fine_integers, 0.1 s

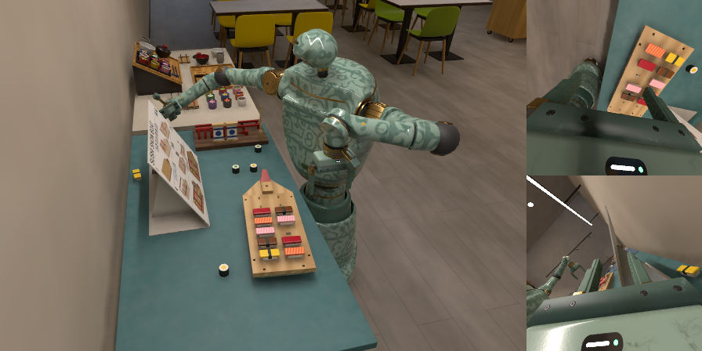R 472 -547 970, 64 71 29, 74 -47 -48, 46. L 439 304 1020, -1 0 -100, 86 -50 0, 110. Base. Camera 1248 824 1713, -58 -58 -57, -71 70 1
47171,-54682,97034,-14241,-2194,-15033,4600,43852,30370,102036,-27214,-15661,79,11000,0,0,0

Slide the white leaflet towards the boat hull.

49493,-52490,98077,-14204,-2291,-14936,2200,43895,30389,101992,-27213,-15661,88,11000,-4,-22,1
